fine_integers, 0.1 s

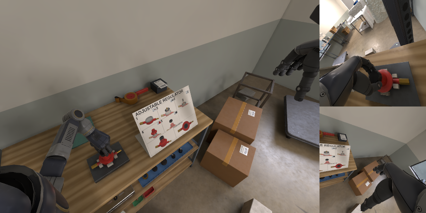R 481 -257 576, 0 0 -100, 100 0 0, 96, tips 15 -12 123, 21 106 124, 4 106 125, -13 107 122, -28 104 102. L 388 382 110, 0 -1 -100, 23 97 -1, 32, tips 24 -23 124, 23 -71 125, 5 -68 125, -10 -43 56, -22 -42 51. Base. Head 12 44. Camera 114 17 780, 70 15 -70, 21 -98 0
48098,-25688,57644,-22201,-22197,8,9600,1493,-1202,12307,2111,10563,12425,394,10632,12533,-1255,10667,12163,-2814,10435,10223,38848,38151,10985,3645,31159,-90,3178,2389,-2302,12403,2329,-7129,12526,465,-6831,12530,-1024,-4287,5599,-2205,-4206,5053,0,0,0,2107,7688

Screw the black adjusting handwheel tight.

48117,-25636,57645,-22205,-22202,9,9600,1492,-1201,12307,2113,10562,12425,393,10631,12533,-1256,10666,12164,-2815,10434,10224,38581,38395,10936,4885,31113,-9,1709,789,-5302,11404,2199,-5426,12040,566,-5432,11965,-1059,-4234,5585,-2154,-4167,5087,-8,0,4,2104,7685
